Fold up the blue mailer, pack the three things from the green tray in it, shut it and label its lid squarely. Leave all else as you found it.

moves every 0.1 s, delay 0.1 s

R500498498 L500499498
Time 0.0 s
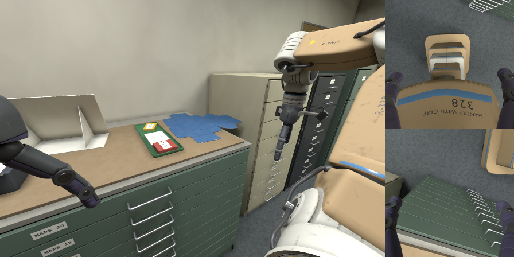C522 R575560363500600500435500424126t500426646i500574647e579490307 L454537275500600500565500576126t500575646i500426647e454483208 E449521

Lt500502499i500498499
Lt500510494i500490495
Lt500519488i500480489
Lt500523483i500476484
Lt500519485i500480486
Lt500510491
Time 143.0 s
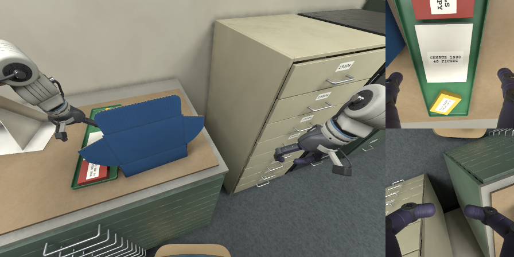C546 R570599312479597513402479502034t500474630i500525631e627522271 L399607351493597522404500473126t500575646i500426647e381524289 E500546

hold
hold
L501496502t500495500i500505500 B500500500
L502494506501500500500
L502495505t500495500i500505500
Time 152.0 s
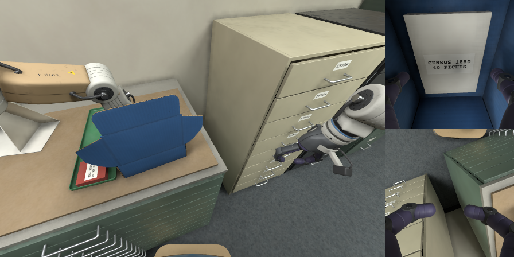C546 R570599311479597513402479502034t500474630i500525631e626522271 L458618348522597509462500593113t500565646i500435647e408527303 E500546

L495463497
L496463497
L493464496499497499500
L484475494496483496500
L472488492492468493500t500499500i500502500
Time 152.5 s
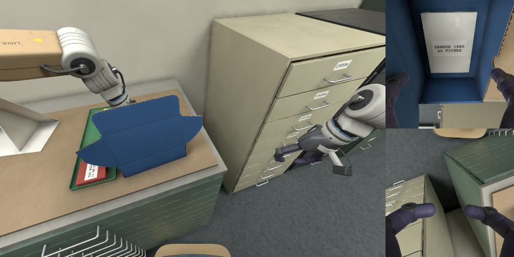C546 R570599311479597513402479502034t500474630i500525631e626522271 L454600347523597510453502588113t500565646i500435647e402518300 E500546

L465495491490460491500i500501500e466507486
L465496490489458490500e467508484
L466495490488458490500
L466495490487459490500
L466494490487459490500
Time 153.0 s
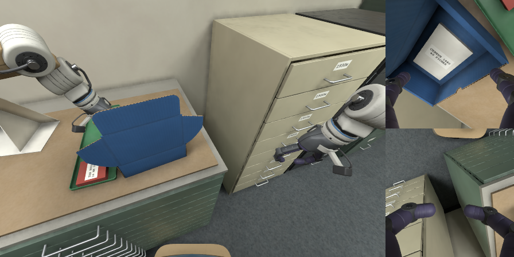C546 R570599311479597513402479502034t500474630i500525631e627522271 L436598343532594511409528529111t500564646i500436647e384523290 E500546

L467495490486460490500
L467495490485460489500
L467495491484460489500i500501500
L466495491483460489500
L467496490483461489500e485505482
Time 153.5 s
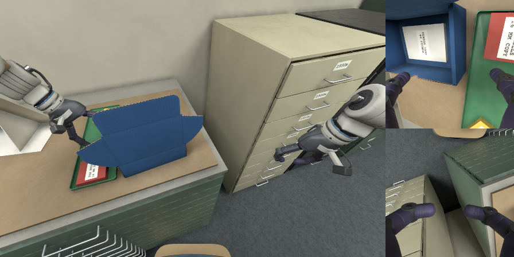C546 R570599312479597513402479502034t500474630i500525631e627522271 L419596339541590512422542453110t500564646i500437647e371528280 E500546

L471502485484464488500e483509478
L475510480485466487500t500499500i500501500e481514473
L477514478484467486500i500500499
L477514477483468486500i500499500
L476514477483469485500i500499500
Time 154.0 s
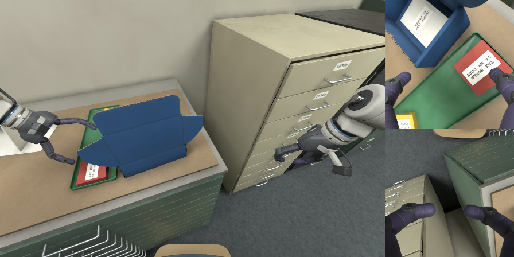C546 R570599312479597513402479502034t500474630i500525631e627522271 L405601331553584515477531408109t500563646i500437646e362535265 E500546

L477514477482470485500
L476515477481470484500i500501500
L479513479482473485500
L487507487488484491500
L496502495496494497500
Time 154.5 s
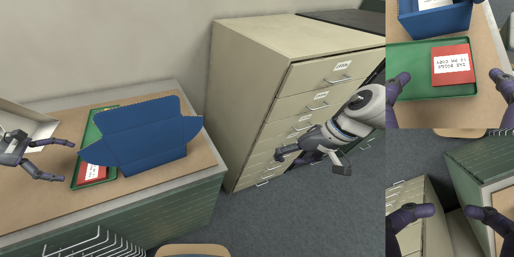C546 R570599312479597513402479502034t500474630i500525631e627522271 L394608321564574519527501404109t500563646i500437646e358540254 E500546

hold
hold
hold
hold
L502498499
L503498499
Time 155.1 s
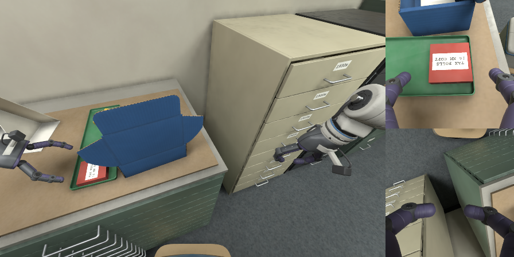C546 R570599312479597513402479502034t500474630i500525631e627522271 L394608321564574519528500404108t500563646i500438646e357540253 E500546

hold
hold
hold
L511509502
L522520505
L527526506
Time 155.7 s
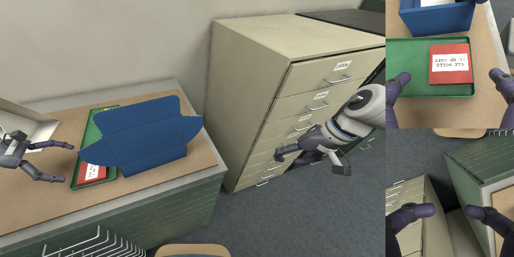C546 R570599312479597513402479502034t500474630i500525631e627522271 L397611322564574519528500404108t500563646i500438646e358541255 E500546

L526526506500499500500
L519526503
L509523501
L503518500
L501512499
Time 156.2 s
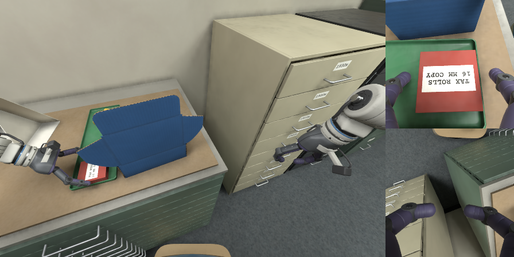C546 R570599312479597513402479502034t500474630i500525631e627522271 L406624324564574519528500404108t500563646i500438646e359546260 E500546

L501506499
hold
hold
Lt500495500i500506500
Lt500489500i500512500
